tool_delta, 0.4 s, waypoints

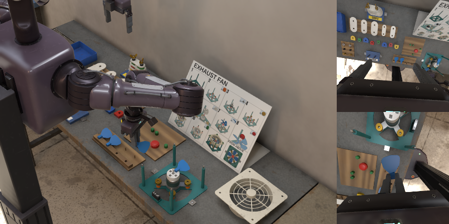R -136 1296 1338, -1 100 0, -49 0 -87, 11. L -202 985 1673, 0 100 0, 73 0 -68, 110. Base. Camera 1452, -1 65 76, 100 1 0

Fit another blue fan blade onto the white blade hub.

R563511500500500581489 L500499500500500500500 B500500500
